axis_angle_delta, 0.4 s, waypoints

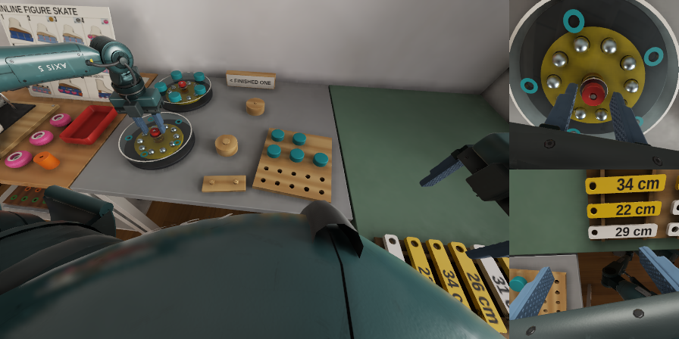R 304 -238 184, 0 1 -100, -93 -36 -1, 106. L 427 445 66, -1 0 -100, 33 -95 0, 42. Base. Head 17 54. Camera 99 22 465, 56 17 -81, 30 -96 0

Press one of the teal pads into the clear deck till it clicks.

right position: 0.0 0.0 0.0
left position: 2.4 -15.6 2.2; rotation: 0.00 0.03 1.00 3.8; gripper: 5.4
base: 0.0 0.0 0.0
head: -0.1 0.0
